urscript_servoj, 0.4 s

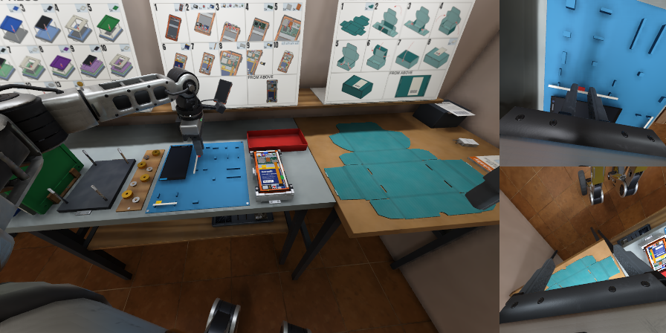R joints 122 69 -86 126 -60 109 -117, 295 -260 247, 0 0 -100, 0 100 0, 110. L joints 82 49 -85 82 -95 88 -38, 512 297 38, 0 0 -100, -94 -34 0, 20. Torso joints 354. Base. Head 15 45. Camera 118 21 407, 68 18 -71, 26 -97 0
servoj([2.1218, 1.1986, -1.5074, 2.2027, -1.0469, 1.9000, -2.0408]) # right
rq_move(0) # right
servoj([1.4300, 0.8562, -1.4803, 1.4229, -1.6593, 1.5442, -0.6651]) # left
rq_move(209) # left
set_torso([0.354])
set_base([0.000, 0.000, 0.0000])
set_head([0.2615, 0.7858])

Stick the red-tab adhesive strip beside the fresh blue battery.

servoj([1.4198, 0.8615, -1.4838, 1.4284, -1.6709, 1.5263, -0.6596]) # left
set_base([0.000, 0.000, -0.0002])
